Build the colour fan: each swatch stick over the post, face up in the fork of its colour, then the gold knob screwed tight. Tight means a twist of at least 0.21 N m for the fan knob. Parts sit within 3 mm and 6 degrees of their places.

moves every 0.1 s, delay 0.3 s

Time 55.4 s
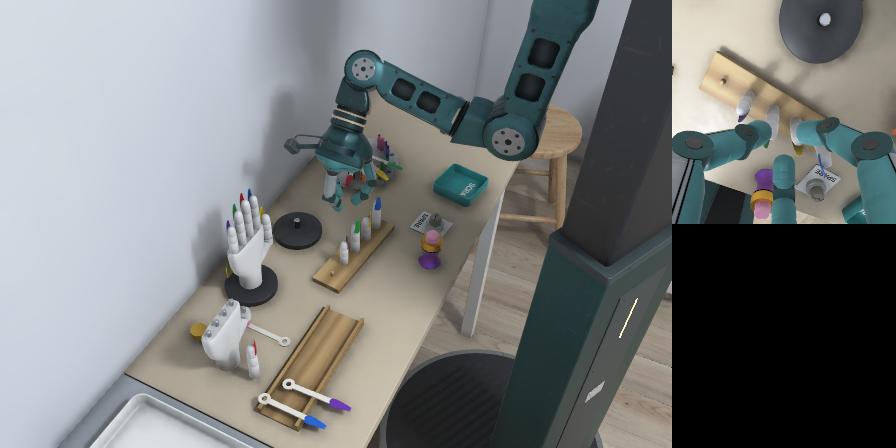C544 R497714489501600501551499586024t500480653i518510653m482510652e567667481

R485502444
R484502445500499501500
R484503445500499501500
R484503445
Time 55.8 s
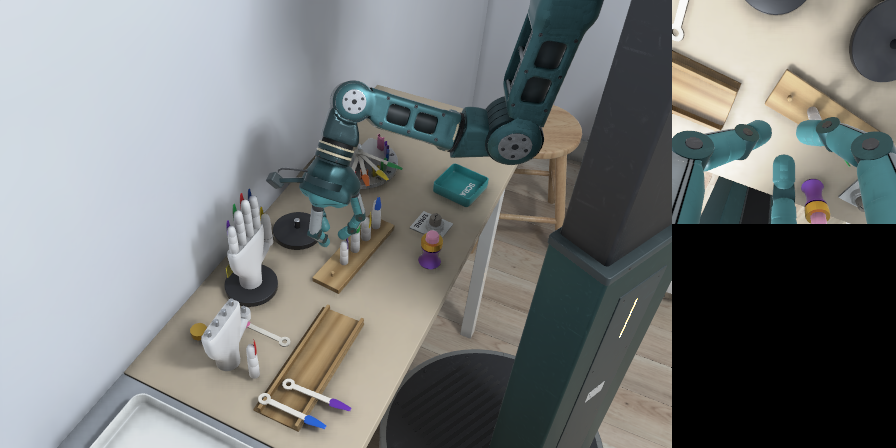C544 R491715466501600500550499587024t500480653i518510653m482510652e565667479

R484505445499499500500
R485506445
R485509445499499501500
R485512447499499501500
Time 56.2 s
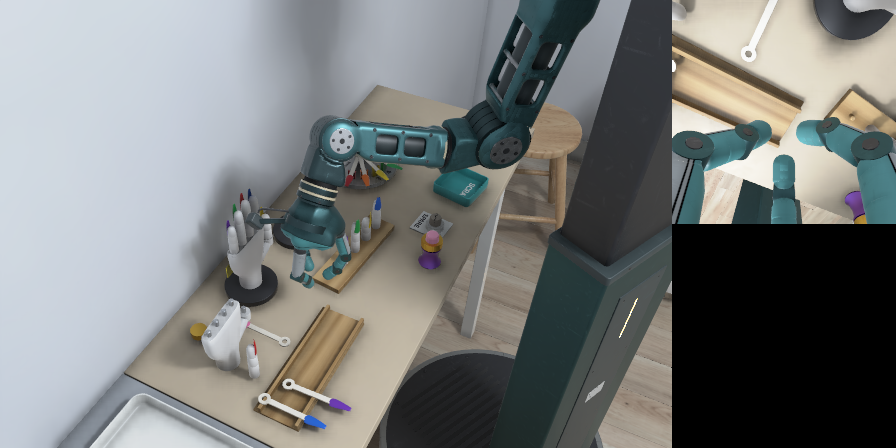C544 R485716443500600501549499587024t500480653i518510653m482510652e557666474

R487517451
R488520455499499500500
R490521463
R491519471
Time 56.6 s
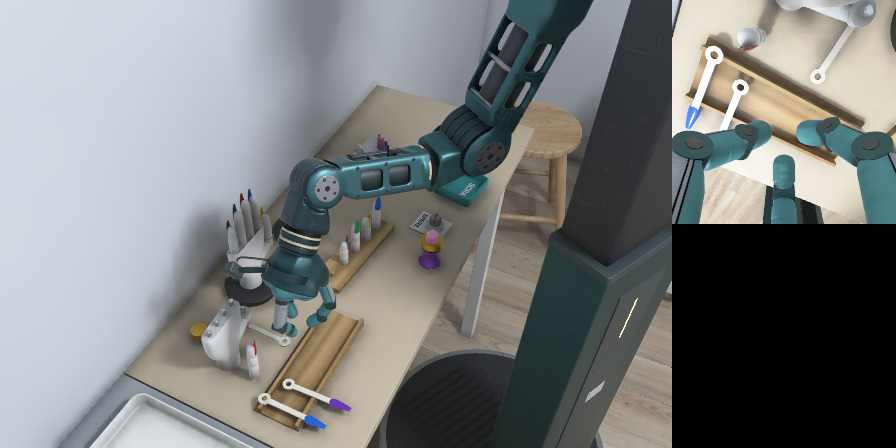C544 R479720421500600501547499588024t500480653i518510653m482510652e546662465

R494520480500499501500
R496520486
R498519492
R498515497
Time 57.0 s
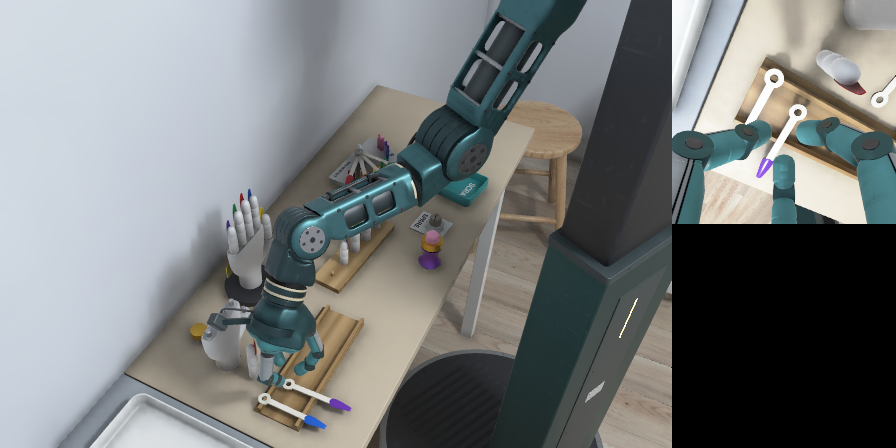C544 R475728405501600500547499589024t500480653i518510653m482510652e537655455

R499509500
R500503500
hold
hold
